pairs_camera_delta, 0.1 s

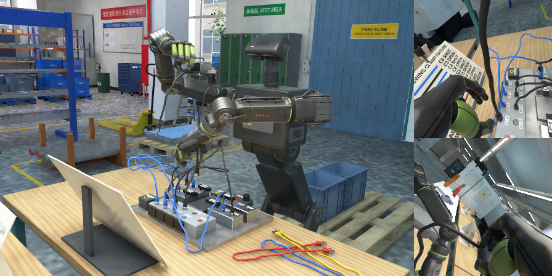R -60 -203 1165, 16 91 -39, 56 -41 -72, 0, tips 17 34 107, 19 49 108, 6 45 63, -10 43 56, -22 42 51. L -49 80 1214, 2 88 47, 98 7 -17, 35, tips 15 -22 124, 23 -72 125, 7 -72 125, -10 -40 66, -22 -39 60. Base. Camera 612, 3 -97 -23

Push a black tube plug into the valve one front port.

R: position x=+2 y=+4 z=-2 rotation rx=+0.1 ry=+0.1 rz=+0.0 thumb thumb_x=+1 thumb_y=+7 thumb_z=-4 index index_x=+2 index_y=-7 index_z=-5 middle middle_x=+0 middle_y=+0 middle_z=+0 ring ring_x=+0 ring_y=+0 ring_z=+0 little little_x=+1 little_y=-1 little_z=+0 | L: position x=-6 y=+1 z=+9 rotation rx=+0.0 ry=-0.1 rz=+0.1 grip=+1 thumb thumb_x=+0 thumb_y=+1 thumb_z=+1 index index_x=+0 index_y=+0 index_z=+0 middle middle_x=+0 middle_y=+0 middle_z=+0 ring ring_x=+0 ring_y=+0 ring_z=+0 little little_x=+1 little_y=+0 little_z=-1 | base forward=+0 left=+0 turn_left=+0.0
